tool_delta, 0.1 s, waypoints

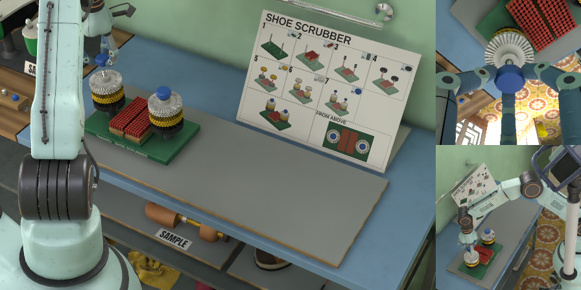R -331 1056 1483, 0 100 0, -19 0 -98, 31, tips 0 -23 146, 22 13 146, -19 11 147. Base. Camera 1274, -3 68 74, 100 4 0

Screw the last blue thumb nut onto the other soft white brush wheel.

R500500521500500500485t500505498i493496498m508496497 B500500500
